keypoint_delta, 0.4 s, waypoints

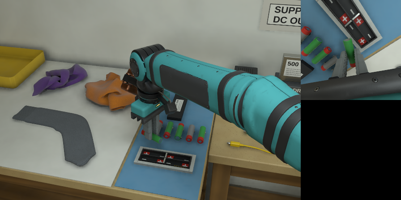R -9 628 774, 0 100 0, -65 0 -76, 17. Camera 684, -1 55 83, 100 2 0

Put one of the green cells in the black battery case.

R505512465482499491521499508
